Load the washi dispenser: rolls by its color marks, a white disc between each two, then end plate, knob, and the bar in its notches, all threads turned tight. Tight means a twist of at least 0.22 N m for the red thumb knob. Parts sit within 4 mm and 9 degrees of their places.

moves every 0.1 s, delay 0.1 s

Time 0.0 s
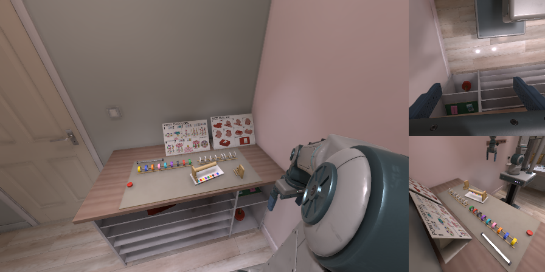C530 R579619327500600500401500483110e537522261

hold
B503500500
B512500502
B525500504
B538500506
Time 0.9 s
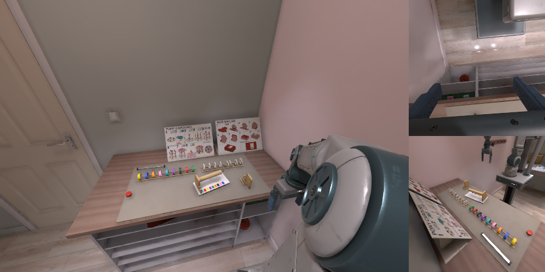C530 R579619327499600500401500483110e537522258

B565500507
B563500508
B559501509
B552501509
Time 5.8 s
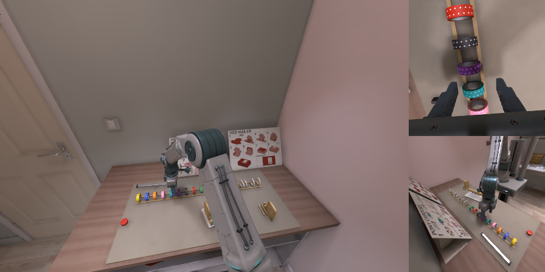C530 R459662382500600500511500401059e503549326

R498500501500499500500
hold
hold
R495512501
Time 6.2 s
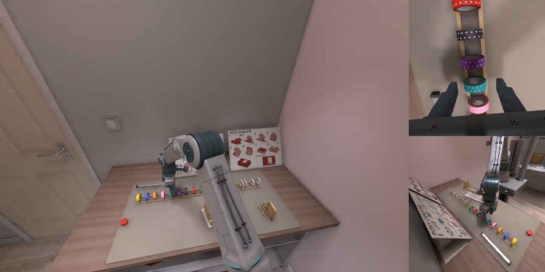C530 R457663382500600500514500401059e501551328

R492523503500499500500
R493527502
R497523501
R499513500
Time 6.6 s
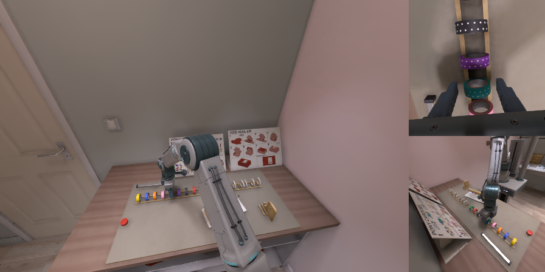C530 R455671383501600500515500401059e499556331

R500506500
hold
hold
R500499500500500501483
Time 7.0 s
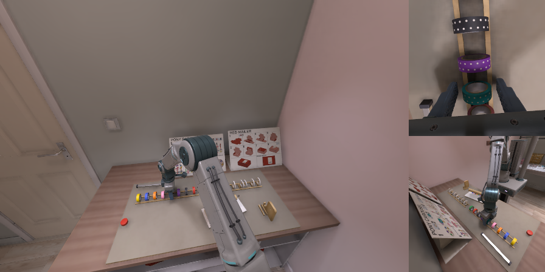C530 R455674383500600500515500401059e498558332

hold
hold
hold
hold
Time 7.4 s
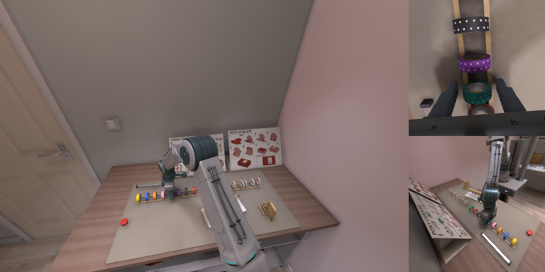C530 R455674383500600500515500401059e498558332

hold
hold
R500500500500500500497
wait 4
R502483500
R506465500
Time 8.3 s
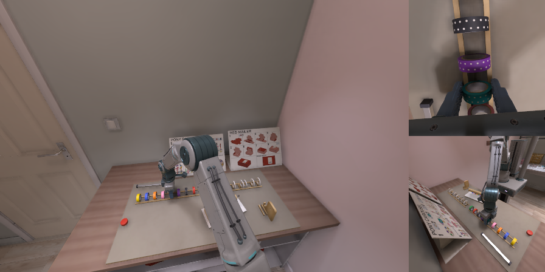C530 R455674383500600500515500401043e498558332

R517458498500499500500
R530464496500498500500
R542476496500497500500
R550486495500497500500
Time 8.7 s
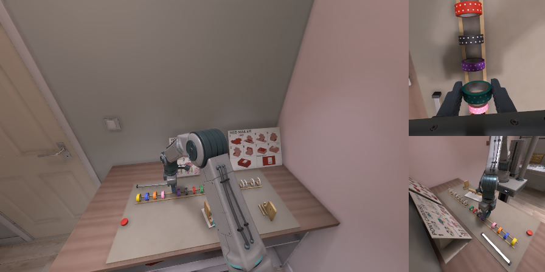C530 R462659382500600500516500401043e505548326

R553493494500497499500e525483487
R553495494499497499500e524485487
R552496494499496500500
R554496494500496500500
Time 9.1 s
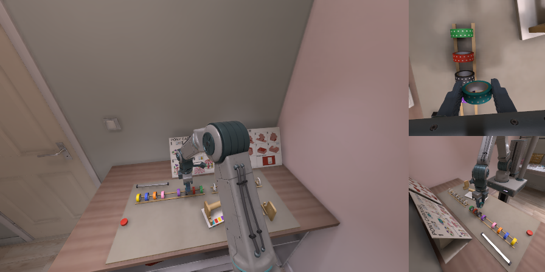C530 R483654380500600500521500402043e517540321

R554496494500496500500
R552496494500497500500
R552496495500497500500
R553496494500497499500
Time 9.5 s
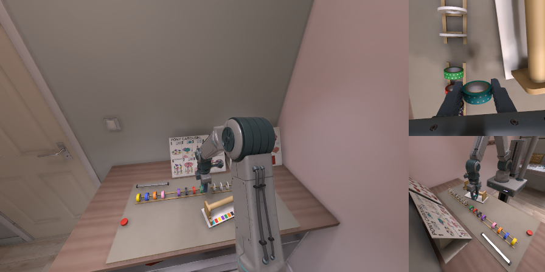C530 R506653377499600500526500404043e528536316

R553496494500496499500
R553496494499496500500
R553495495500497500500
R554496494500497500500
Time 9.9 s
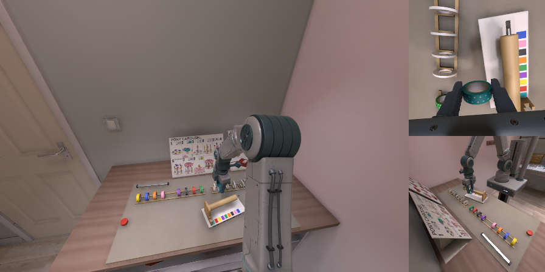C530 R528651374500600500532500405043e537533311

R553496494500496500500
R550499494500496499500
R538509496
R524519497500499500500
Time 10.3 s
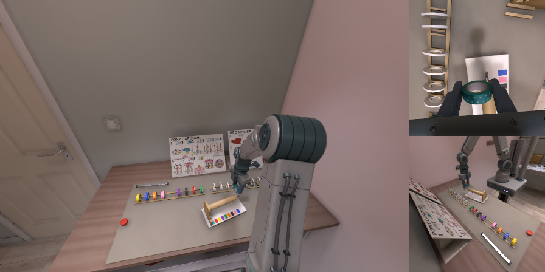C530 R550650371500600500537500407043e545532307

R511516499
hold
R500500500
hold
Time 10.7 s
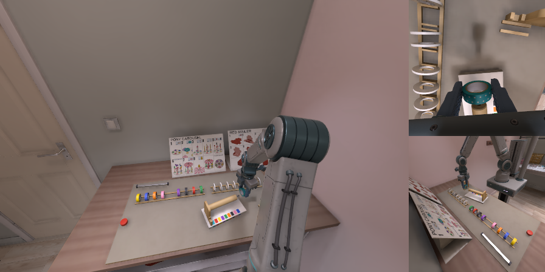C530 R557655370500600500537500407043e549534310

R499501500
R493508497
R486515494
R485514494
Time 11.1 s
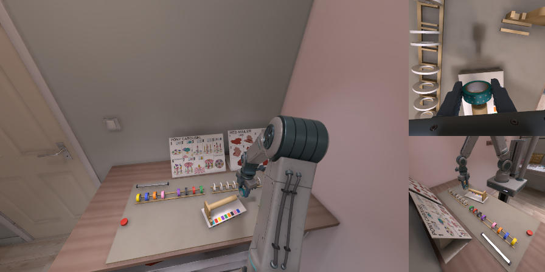C530 R555657370500600500537500407043e549534310

R487508495
R488503495
R486501494
R479500491
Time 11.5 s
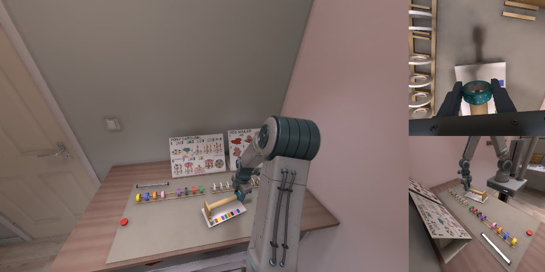C530 R550661368500600500537500407043e547535312

R470499488
R463499485
R460500483
R459500482
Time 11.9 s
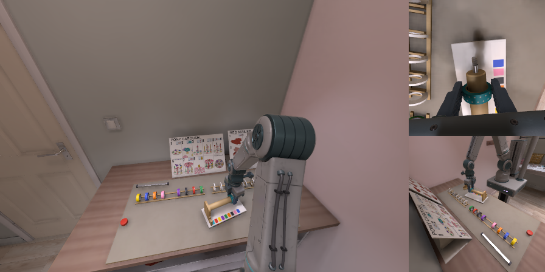C530 R538661363500600500537500407043e541532309

R458500482
R459500483
R462500484
R470499487
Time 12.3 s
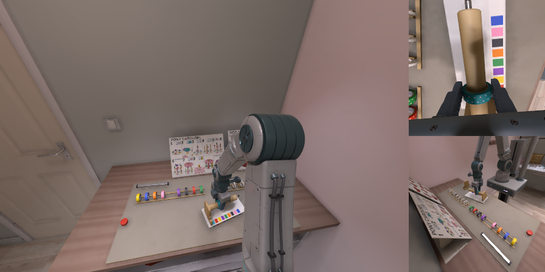C530 R520661356500600500537500407043e533531307

R480499492
R490500496
R496501498499500500519
hold
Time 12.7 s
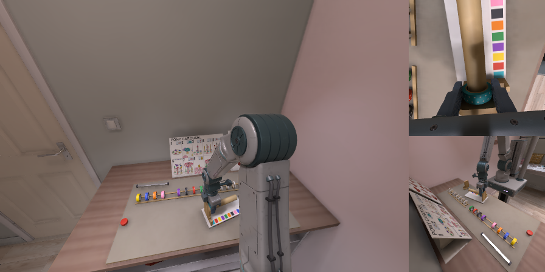C530 R511661352500600500537500407043e529530305

hold
hold
hold
hold
R501482502
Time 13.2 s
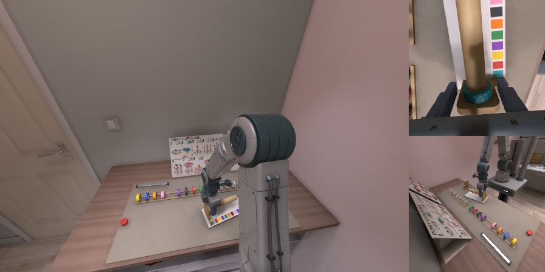C530 R511661352500600500537500407062e529530306

R502466506
R505472520501506500500
R509490536500512500500
R511507548499515500500
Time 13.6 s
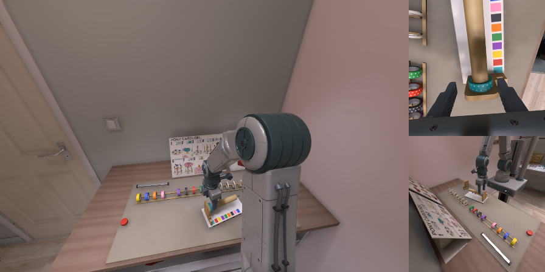C530 R512651356500600501534501406062e530528301

R512514551500516500504e498519540
R512517550500516500500
R511516550500515500500
R511515545501514500500
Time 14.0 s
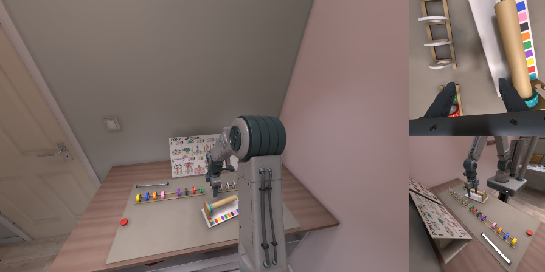C530 R517656376500600499512499401066e531535316

R509512537501511500500
R505507521501506500500
hold
hold
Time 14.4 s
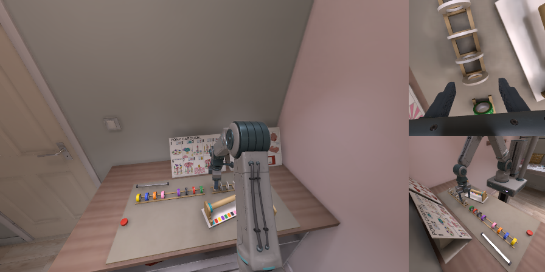C530 R520661391500600499497499400066e531544327

hold
R498505501500495500500
R496510501500489500500
R496514500500487500500
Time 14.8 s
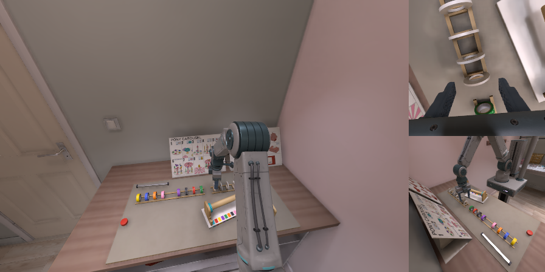C530 R520661391500600500499500400066e531544327

R497516500500489500500
R499520500500494500500
R500522500
R500515499
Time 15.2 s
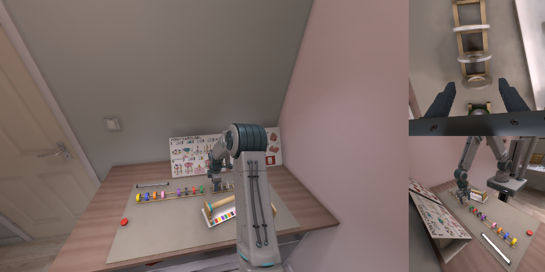C530 R519668392500600500514500401066e532547331

R500506500
R500501500
hold
R500500500500500500483
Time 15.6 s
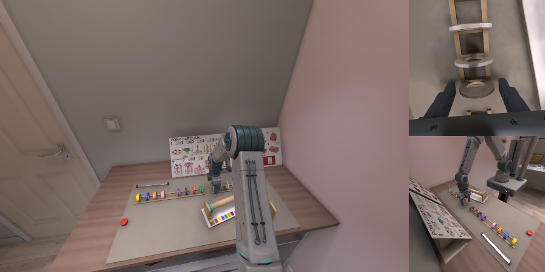C530 R519672392500600500514500401066e531550333

hold
hold
R500500500500500500497
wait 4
R501482499
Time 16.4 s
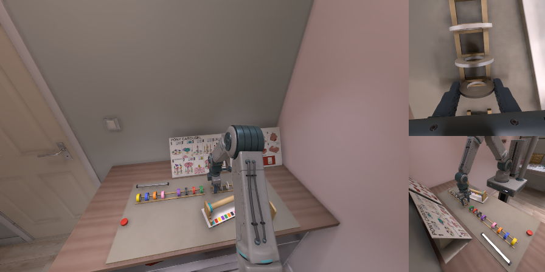C530 R519672392500600500514500401050e531549333

R503465498500499500500
R514457491500497500500
R525461484500495500500
R532464480500494500500
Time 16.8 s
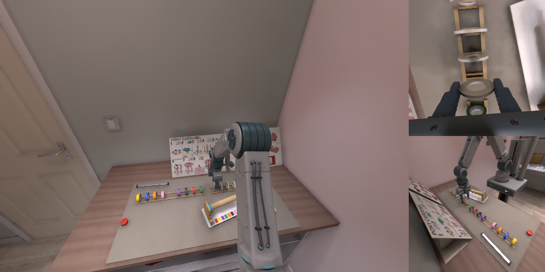C530 R521661390500600500516500401050e534543326

R534465478500493500500
R535466477499493500500
R536467477499493500500
R537470477500492500500
